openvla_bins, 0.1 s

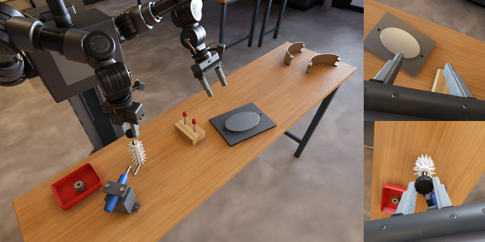R -167 36 729, 5 69 72, 94 21 -26, 30. L 135 -126 865, 46 84 29, -69 54 -48, 75. Camera 747, -5 -69 -72

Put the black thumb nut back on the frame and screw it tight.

128 131 132 128 128 128 46 128 128 128 128 128 128 174
